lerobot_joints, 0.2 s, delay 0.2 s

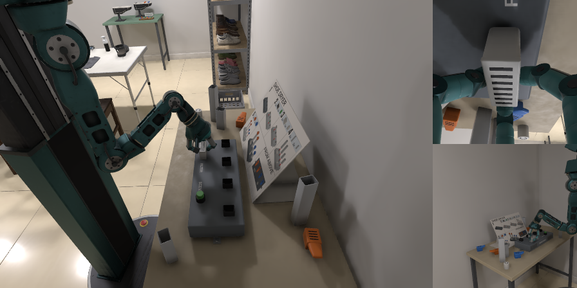R joints -42 -6 130 -22 -93 -119, 323 214 91, 0 33 -94, -94 32 11, 23, tips 0 -21 151, 19 11 151, -15 9 151. Torso joints 668. Base. Camera 553 -496 689, -19 76 -62, 98 20 -6
{"j1.pos": -42.1, "j2.pos": -5.6, "j3.pos": 129.6, "j4.pos": -21.7, "j5.pos": -92.6, "j6.pos": -118.5, "grip.pos": 16, "thumb_x.pos": 0.0, "thumb_y.pos": -21.5, "thumb_z.pos": 151.1, "index_x.pos": 18.6, "index_y.pos": 10.7, "index_z.pos": 151.3, "middle_x.pos": -14.8, "middle_y.pos": 8.6, "middle_z.pos": 151.3, "t1.pos": 667.8, "forward.pos": 0.0, "left.pos": 0.0, "turn_left.pos": 0.0}

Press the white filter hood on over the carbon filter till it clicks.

{"j1.pos": -42.1, "j2.pos": -6.2, "j3.pos": 128.1, "j4.pos": -21.7, "j5.pos": -90.7, "j6.pos": -117.8, "grip.pos": 5, "thumb_x.pos": 1.0, "thumb_y.pos": 4.1, "thumb_z.pos": 136.5, "index_x.pos": -11.2, "index_y.pos": -12.4, "index_z.pos": 127.5, "middle_x.pos": 9.8, "middle_y.pos": -7.8, "middle_z.pos": 133.7, "t1.pos": 667.8, "forward.pos": -0.2, "left.pos": 0.0, "turn_left.pos": 0.0}
